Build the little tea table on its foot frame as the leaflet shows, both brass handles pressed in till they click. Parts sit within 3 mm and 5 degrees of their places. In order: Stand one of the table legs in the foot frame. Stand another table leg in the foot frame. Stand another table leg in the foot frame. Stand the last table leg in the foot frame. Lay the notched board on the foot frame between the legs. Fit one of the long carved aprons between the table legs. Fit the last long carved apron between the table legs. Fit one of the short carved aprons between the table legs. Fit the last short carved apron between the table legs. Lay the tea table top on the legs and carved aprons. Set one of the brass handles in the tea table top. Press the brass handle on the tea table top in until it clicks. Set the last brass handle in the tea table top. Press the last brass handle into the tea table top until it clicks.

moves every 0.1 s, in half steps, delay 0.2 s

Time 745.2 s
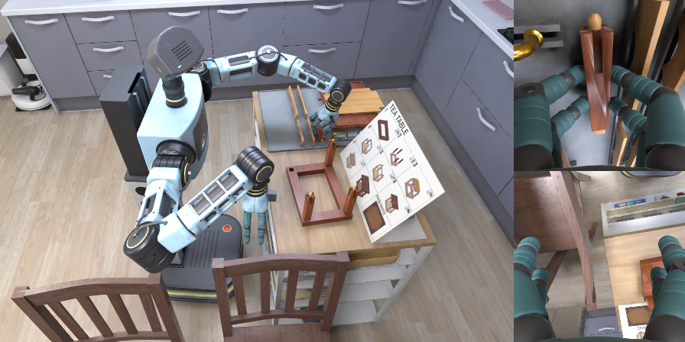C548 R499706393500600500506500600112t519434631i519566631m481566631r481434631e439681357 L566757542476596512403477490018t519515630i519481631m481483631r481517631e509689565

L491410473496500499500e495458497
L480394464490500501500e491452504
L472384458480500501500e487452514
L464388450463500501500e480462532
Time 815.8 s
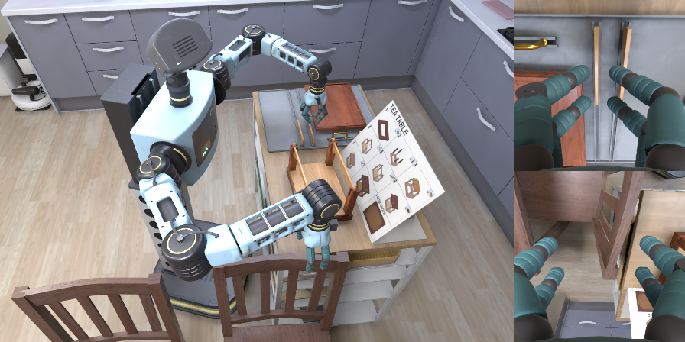C548 R536710371500600500483500599079t519452631i519547631m481548631r481452632e464667346 L556738536500600499401500490018t519517631i519483631m481483631r481517631e495678583

hold
hold
hold
L498500499
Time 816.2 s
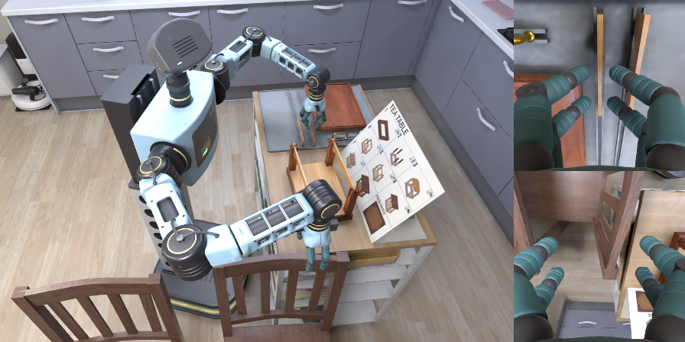C548 R536710371500600500483500599079t519452631i519547631m481548631r481452632e464667346 L557747539500600500400500490018t519517631i519483631m481483631r481517631e495679583

hold
L498502499
L498508501
L499516498501498502500
L499530498
L499538498t500495500i500505500m500505500r500496500
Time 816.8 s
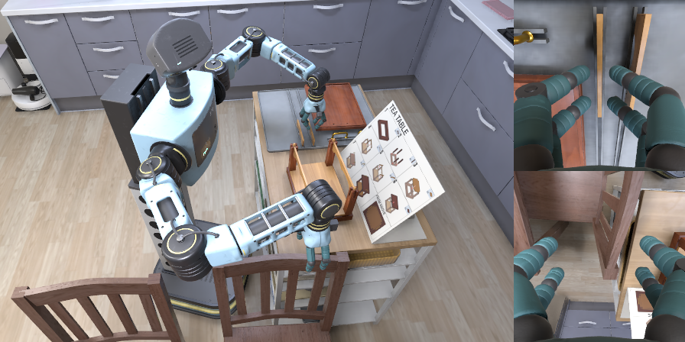C548 R536710371500600500483500599079t519452631i519547631m481548631r481452632e464667346 L557748539500600500400500490018t519517631i519483631m481483631r481517631e495679583

L498536499
L498526499t500494500i500505500m500505500r500496500
Lt500494500i500505500m500505500r500496500
L498506501t500495500i500505500m500505500r500496500
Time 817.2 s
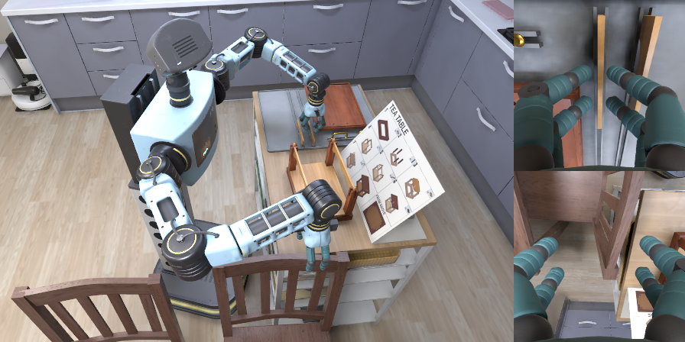C548 R536710371500600500483500599079t519452631i519547631m481548631r481452632e464667346 L557753539499600500401499489011t519514631i519486631m481486631r481514631e497680582

Lt500494500i500505500m500505500r500496500
Lt500500499i500501500m500501500r500496501
Lt500498499i500502499m500502499r500499500
Lt500490496i500514494m500513494r500489495
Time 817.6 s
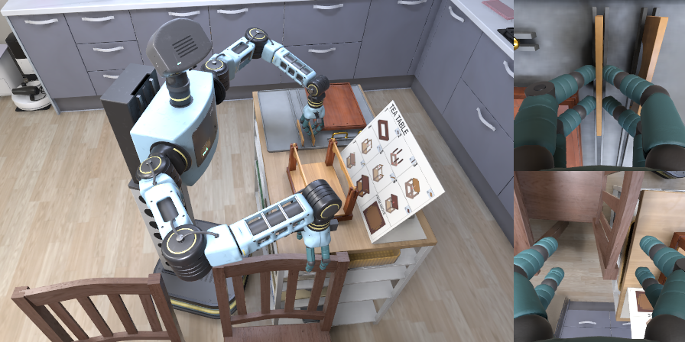C548 R535710371500600500483500599079t519452631i519547631m481548631r481452632e464667346 L557755539499600500401499489003t519509632i519490632m481490632r481510631e497681582

L498496501t500482491i500525486m500525486r500478487
L498488501t500478488i500531480m500531480r500471481
L499472496500496500500
L499450490500492500500
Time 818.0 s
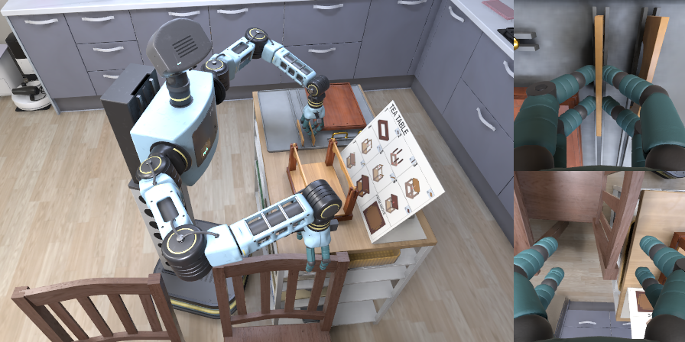C548 R536710371500600500483500599079t519452631i519547631m481548631r481452632e464667346 L557755539499600500401499489000t519508631i519491631m481491631r481508631e497681582

Re502500501 L498422476500482500500e505480497
L498394459500472500500
L500372444500460500500
L501358432500450500500
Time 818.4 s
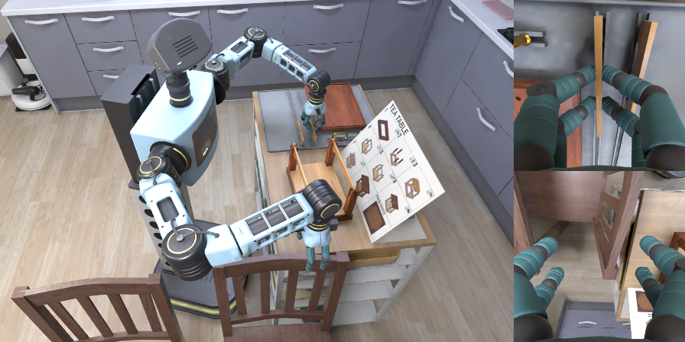C548 R536710371500600500483500599079t519452631i519547631m481548631r481452632e464667346 L557748537499600500401499485000t519507631i519492631m481492631r481508630e497679582

L500352421500444500500
L498352416500440500500
L500366407500440500500e560446445
L501388392500440500500
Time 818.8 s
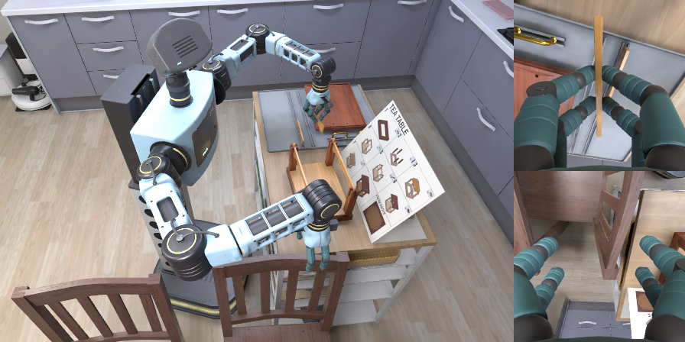C548 R535710371500600500483500599079t519452631i519547631m481548631r481452632e464667346 L557729529500600500407500464000t519507631i519492631m481492631r481508630e501674579

L502420373500440500500
L502452352500440500500
L503478338500440500500
L503492332498438501500
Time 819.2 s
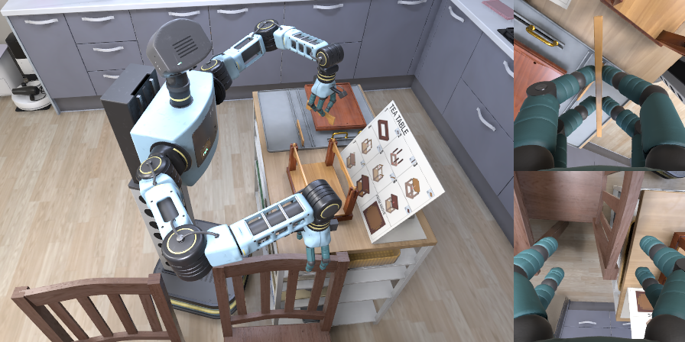C548 R535710371500600500483500599079t519452631i519547631m481548631r481452632e464667346 L558708513500600500425500434000t519507631i519492631m481492631r481508630e512665569

L502500328498438499500e559470364
L502502328498440499500e547470355
L502506326498440499500e536478346
L504510327499440498500
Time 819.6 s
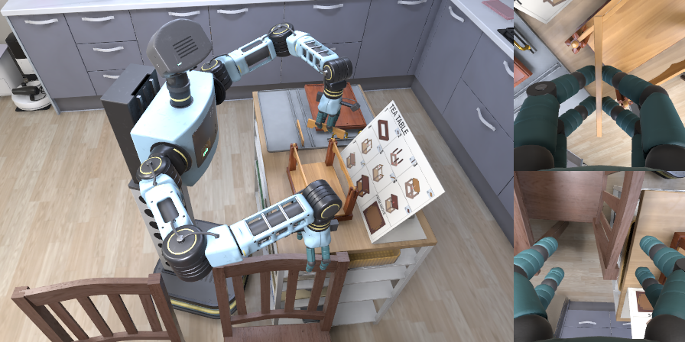C548 R536710371500600500483500599079t519452631i519547631m481548631r481452632e464667346 L559703482499600501456500410000t519507631i519492631m481492631r481508630e523660549

L504520334499442496500
L504532342497444497500
L502542365497452497500
L501544394497462497500
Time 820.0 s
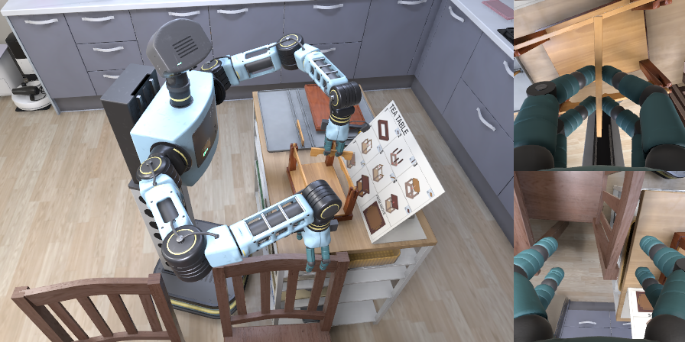C548 R535710371500600500483500599079t519452631i519547631m481548631r481452632e464667346 L560705453499600501489501401000t519507631i519492631m481492631r481508630e528657522

L501540432498474499500
L501532465
L501522489498494499500
hold
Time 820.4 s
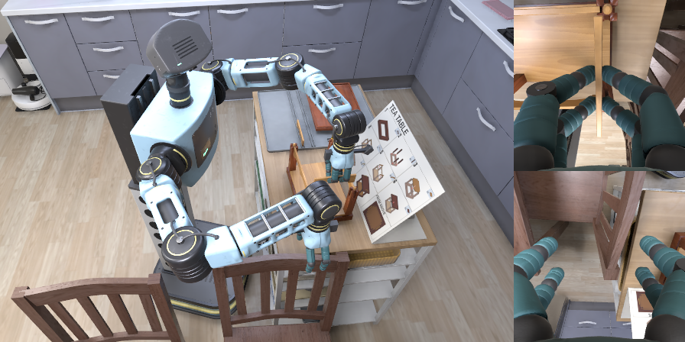C548 R535710370500600500483500599079t519452631i519547631m481548631r481452632e464667346 L561711433499600501514501401000t519507631i519492631m481492631r481508630e526661502

L499504502
hold
hold
hold
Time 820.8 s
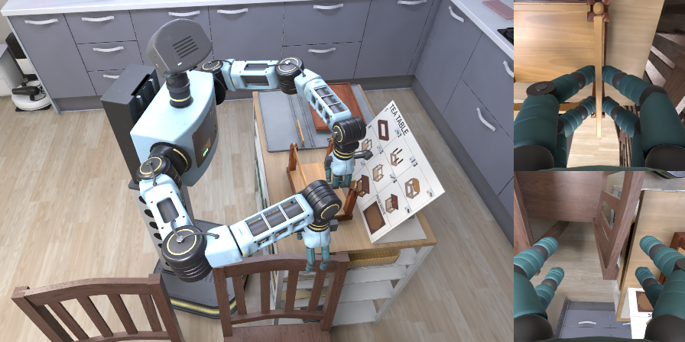C548 R535710371500600500483500599079t519452631i519547631m481548631r481452632e464667346 L561714432500600500516500401000t519507631i519492631m481492631r481508630e526662500

L497500505502500499500
L497502505
L497508505506502498500
L495514505506502500500
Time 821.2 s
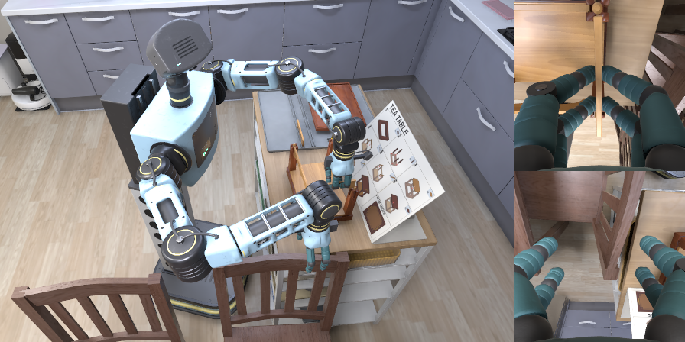C548 R535710371500600500483500599079t519452631i519547631m481548631r481452632e464667346 L561715431500600501516501401000t519507631i519492631m481492631r481508630e526662500

L495520503
L497526503502502501500
L499530502
L499534504
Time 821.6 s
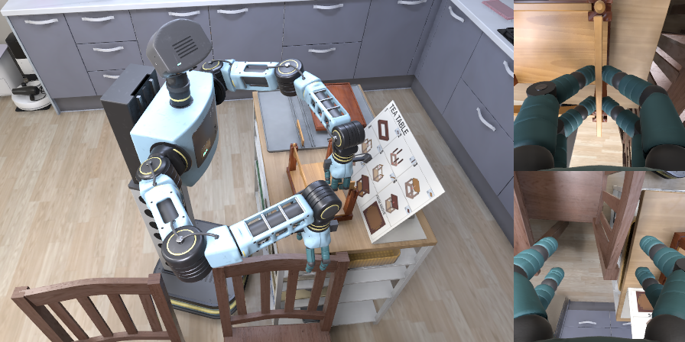C548 R535710371500600500483500599079t519452631i519547631m481548631r481452632e464667346 L560717432500600504515504401000t519507631i519492631m481492631r481508630e526663499

L497538503
L497540503
L499534502
L499526502
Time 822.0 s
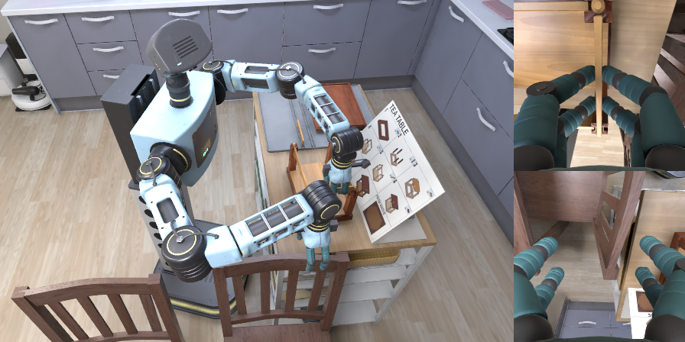C548 R535710371500600500483500599079t519452631i519547631m481548631r481452632e464667346 L560723432500600504515504401000t519507631i519492631m481492631r481508630e527666499

hold
hold
hold
Lt500490495i500517491m500516492r500485492
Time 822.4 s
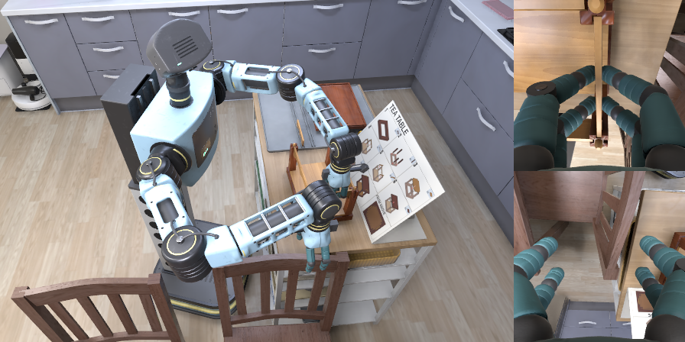C548 R535710371500600500483500599079t519452631i519547631m481548631r481452632e464667346 L561727432500600504515504401000t519507631i519492631m481492631r481508630e527668499

L499500502t499500500i500499500m500499500r500500501
Lt500502500i500498500m500498500r500502500
Lt500504500i500496500m500496500r500504500
Lt500508500i500494500m500494500r500507500
Lt500508500i500494500m500493500r500508500
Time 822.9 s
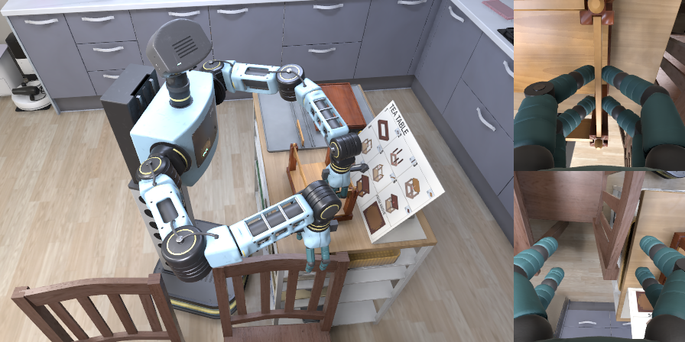C548 R535710371500600500483500599079t519452631i519547631m481548631r481452632e464667346 L561727432500600504515504401003t518509631i519489631m481490631r481509631e527668499

Lt500504500i500496500m500496500r500504500
Li500499500
hold
hold
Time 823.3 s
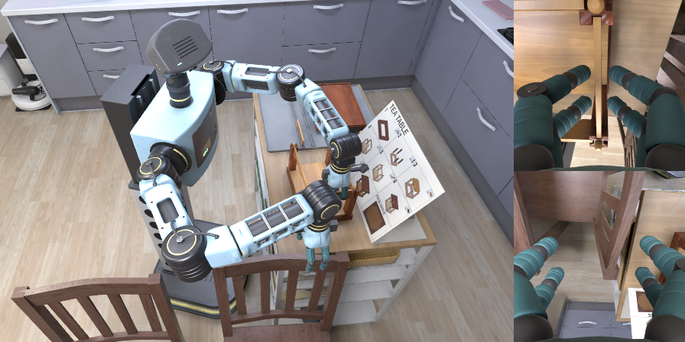C548 R535710371500600500483500599079t519452631i519547631m481548631r481452632e464667346 L561727432500600504515504401016t518516631i519484631m481484631r481516631e527668499

L497496503
L497490505
L496476509499496498500
L496458516499492498500t500501500i500499500m500499500r500501500
L494434533499482498500
L491410552500470500500
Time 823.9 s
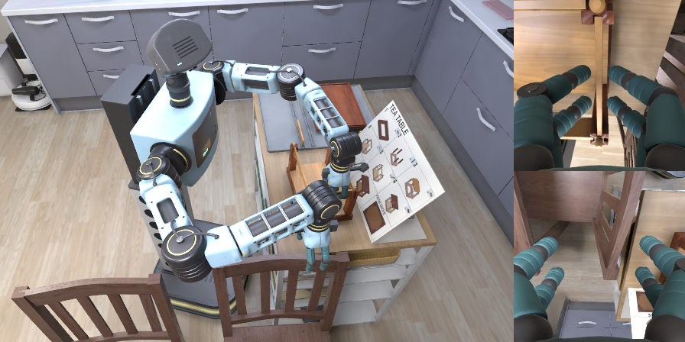C548 R535710371500600500483500599079t519452631i519547631m481548631r481452632e464667346 L561726432500600504515504401016t518516631i519484631m481484631r481516631e527667499

L488392573499456498500
L485382591498446499500
L482384606498440499500
L481396617498438501500e486444603
